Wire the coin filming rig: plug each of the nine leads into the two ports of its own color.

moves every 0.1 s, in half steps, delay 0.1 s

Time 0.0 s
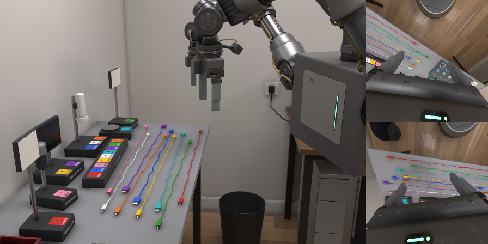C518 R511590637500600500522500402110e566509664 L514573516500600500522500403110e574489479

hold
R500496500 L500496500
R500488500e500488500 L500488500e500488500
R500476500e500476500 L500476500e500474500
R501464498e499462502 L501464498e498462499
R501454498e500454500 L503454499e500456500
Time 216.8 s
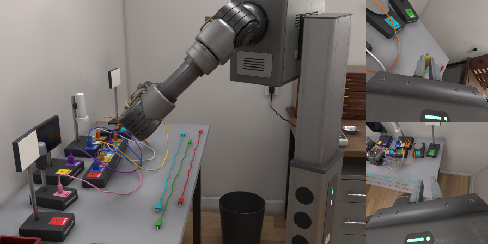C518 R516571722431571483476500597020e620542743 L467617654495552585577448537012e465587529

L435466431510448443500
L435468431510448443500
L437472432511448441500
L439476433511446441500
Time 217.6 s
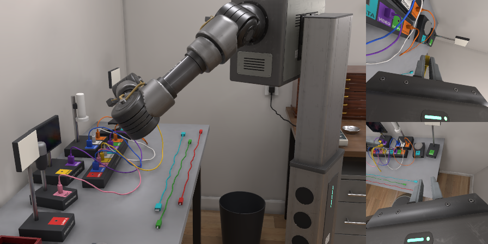C518 R516571722431571483476500597020e620542743 L442606627474552581480415548012e465575506

L440490427511444441500e495454455
L440492425511444443500e497454461
L441496423511442443500e498456463
L441500423511440445500
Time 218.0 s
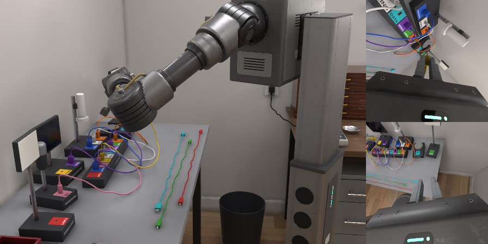C518 R516571722431571483476500597020e620542743 L430604612466558574434429525012e465566497

L440504422510438447500
L439508420508436451500
L438512417509436453500
L437514414508434455500
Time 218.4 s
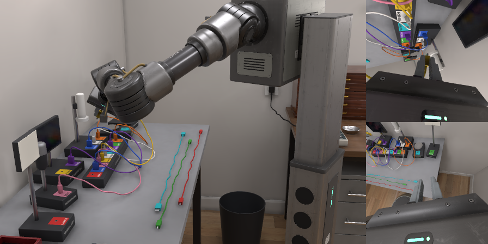C518 R516571722431571483476500597020e620542743 L419605598460566564412454492012e464560493

L436522412509434458500
L431532412509432462500
L430548415508432464500
L437574432508432469500
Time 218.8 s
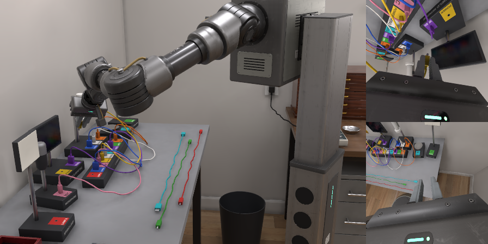C518 R516571722431571483476500597020e620542743 L406609581455575549416482449012e464556490

L445598454508434475500
L462608477504450482500
L474598494502472490500
L486578502501488498500
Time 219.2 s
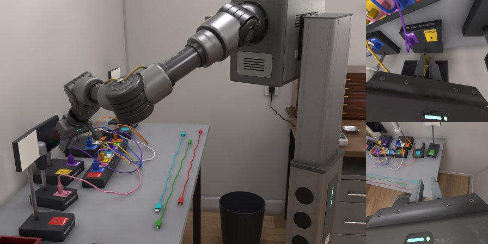C518 R516571722431571483476500597020e620542743 L394628570452582532445500417012e464567498

L495554502500496500500
L499524502
L501508503
hold
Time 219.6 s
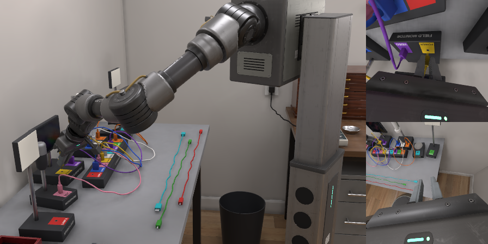C518 R516571722431571483476500597020e620542743 L393638570452582530448501415012e465570500

hold
hold
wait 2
L500504500499500502500
L500508500
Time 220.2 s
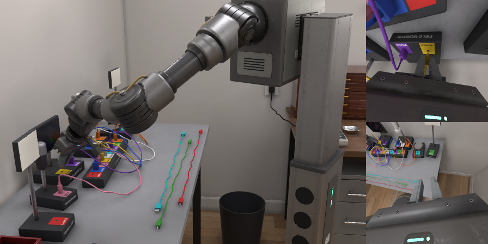C518 R516571722431571483476500597020e620542743 L393638571451582530447500415012e465571501

L500512500
L500512500
L500512500
L500512500
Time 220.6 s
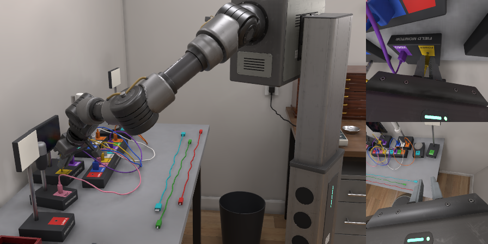C518 R516571722431571483476500597020e620542743 L393641571451582530447500415012e466572501

L501512498
L501516498
L501518498
L500520500
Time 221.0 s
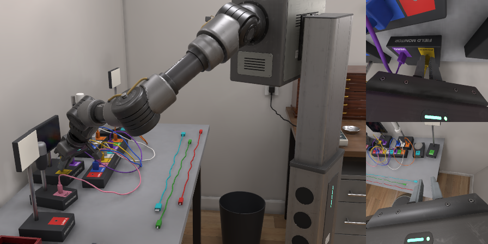C518 R517571722431571483476500597020e620542743 L393642571450581531447500415012e466573501

L500524500
L500524500
L501526498
L501530498
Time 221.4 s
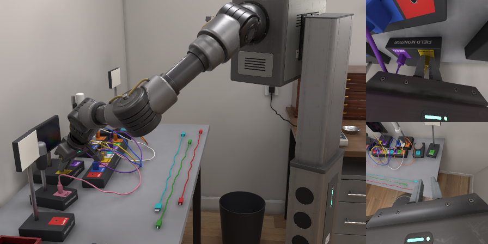C518 R517571722431571483476500597020e620542743 L393643571450581531448500415012e467573501

L501536498
L501540498
L494506499501500498500
L497506501497500496500
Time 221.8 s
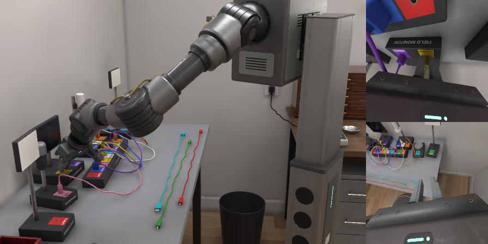C518 R517571722431570483476500597020e620542743 L393643571449580531448500415012e467574501

L497506501
hold
L497506501500500500500
hold
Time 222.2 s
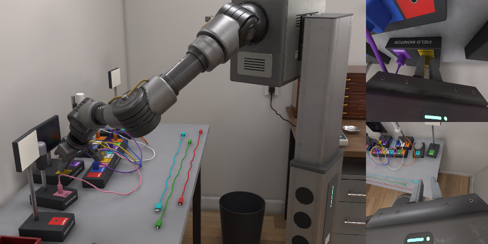C518 R517571722431571483476500597020e620542743 L393643571450581531448500415012e467573501

L497502501
hold
hold
hold
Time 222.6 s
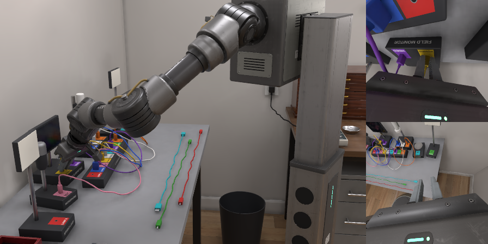C518 R516571722431571483476500597020e620542743 L393643571450581531448500415012e467573501

L498502499500500500510
L498502499500500500508
hold
hold
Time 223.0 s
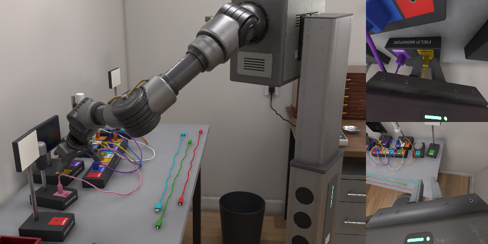C518 R516571722431571483476500597020e620542743 L392643571451581530448500415020e467573501

hold
L508490497
L517480493498500499500
L531456482
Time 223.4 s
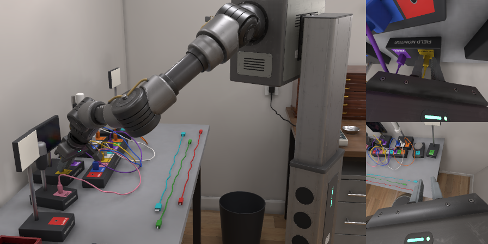C518 R516571722431571483476500597020e620542743 L394641570451582530448500415020e467572500

L544430472500500500500
L549410468504500506500
L548404470509500513500
L543400474511500519500
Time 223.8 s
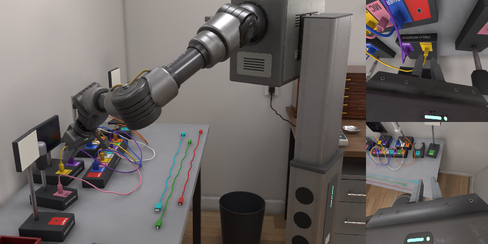C518 R516571722431571483476500597020e620542743 L403625564447579532448499415020e470561487

L534398479515500520500
L524412487512500517500
L517430493509502513500
L510456498
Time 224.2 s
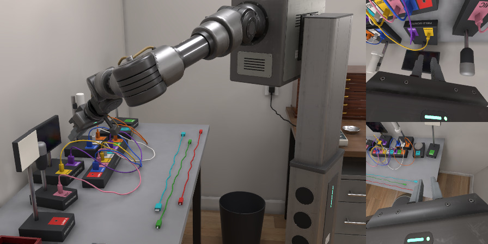C518 R516571722431571483476500597020e620542743 L409608561438569537448500415020e473543476

hold
L500496500
hold
hold
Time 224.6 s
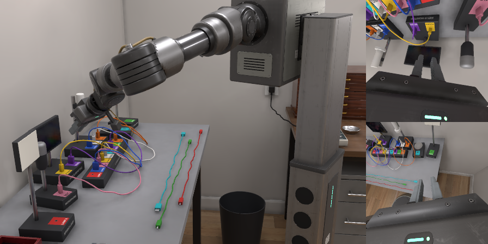C518 R516571722431571483476500597020e620542743 L409605561438568538447500415020e473540475

L513500519496508505517
L530498543491520509500
L553496574482540518500
L570494595475556526500
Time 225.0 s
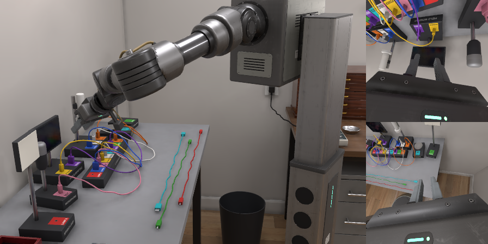C518 R516571722431571483476500597020e620542743 L413605566439567541440494420037e473543476

L577494608470566535500
L578494610469570541500
L576496605470572545500
L573494602469574547500
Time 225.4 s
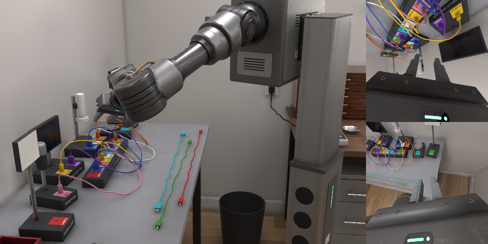C518 R516571722431571483476500597020e620542743 L428604587444563555417463458037e472557483

L570496595470572550500
L569496593471572552500
L566498589472570555500
L567500587472570558500
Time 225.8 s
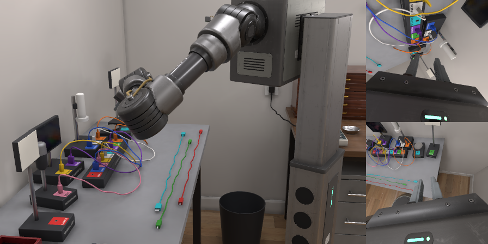C518 R516571722431571483476500597020e620542743 L442603607454558567428431510037e472572493

L565500586473568560500
L566500585475568561500
L566502585477568562500
L564504584477568562500
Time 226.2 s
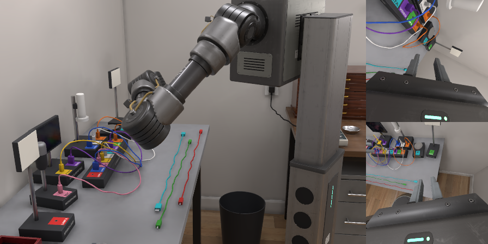C518 R516571722431571483476500597020e620542743 L457603626467554578482416551037e472586509

L566506585478568565500
L566508585478566565500e487524583
L570512586481566564500
L569514588482566565500
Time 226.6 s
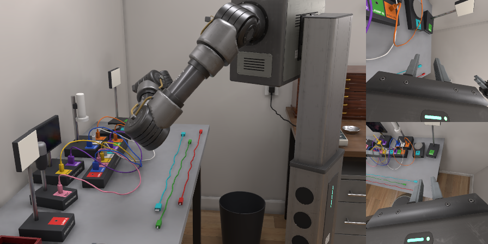C518 R516571722431571483476500597020e620542743 L469605641478554582537427558037e471590522

L568522590486568562500
L568534590488568563500
L566552589490568562500
L562568585494564559500
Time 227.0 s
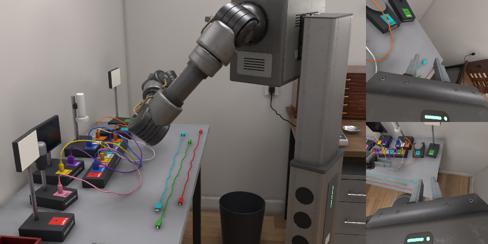C518 R516571722431571483476500597020e620542743 L482610659493555583585459534037e471594540

L553586579497560556500
L544600570498556550500
L528602553501540536500
L515592538501522521500
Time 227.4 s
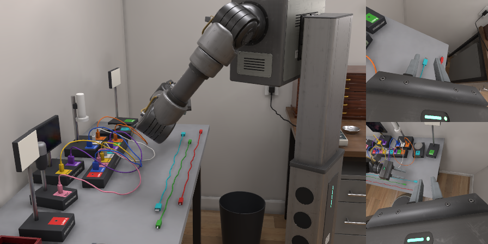C518 R516571722431571483476500597020e620542743 L493628675506557582600494497037e476598554

L508576521500510509500
L501552512
L498526504
hold
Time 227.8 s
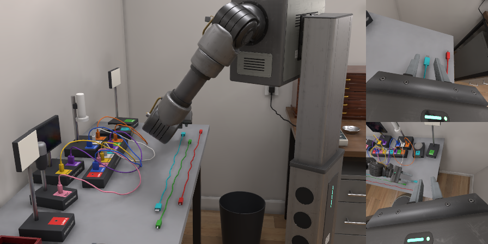C518 R516571722431571483476500597020e620542743 L494641679508558581599501489037e480600559

hold
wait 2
L505506504500500500489
L508516511
L512526517501502498500
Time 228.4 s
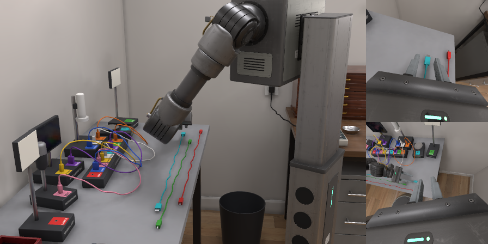C518 R516571722431571483476500597020e620542743 L494642680508557581599500490034e481601560

L511534519
L507534517
L506532512
L501524507
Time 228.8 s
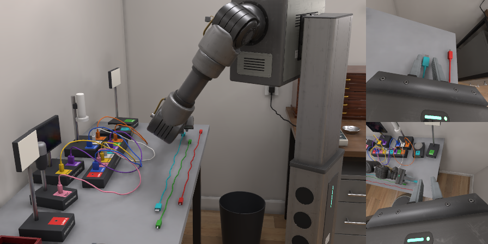C518 R516571722431571483476500597020e620542743 L496649683509557582599500489026e484602564

L501516503
L500508500
hold
L500500500
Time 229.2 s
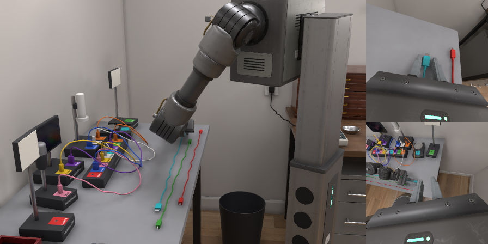C518 R516571722431571483476500597020e620542743 L496652684509557582599500489026e485602564

L500500500500500500474
hold
hold
L500498500
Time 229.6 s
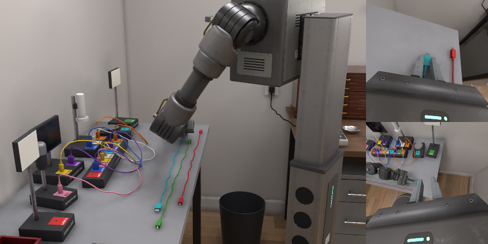C518 R516571722431571483476500597020e620542743 L496652684509557582599500489017e485602565

hold
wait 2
L500476500
L500448500501498498500
L497412501503486479500
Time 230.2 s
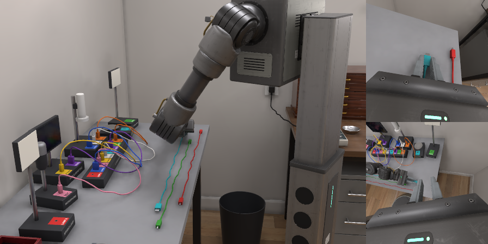C518 R516571722431571483476500597020e620542743 L496649684509557582599500489017e483601564

L491392500505472458500
L478392500506462441500e502504487
L463404502507460435500
L453420502507458430500
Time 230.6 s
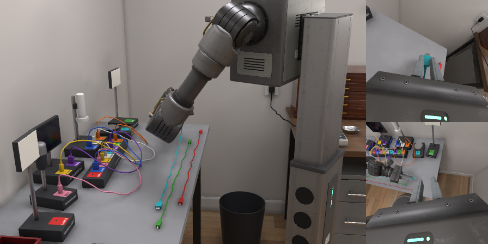C518 R516571722431571483476500597020e620542743 L493629684509552585595470508017e483602561

L445430503505460429500
L442440501504460427500
L440446500502460426500
L440452500498460426500
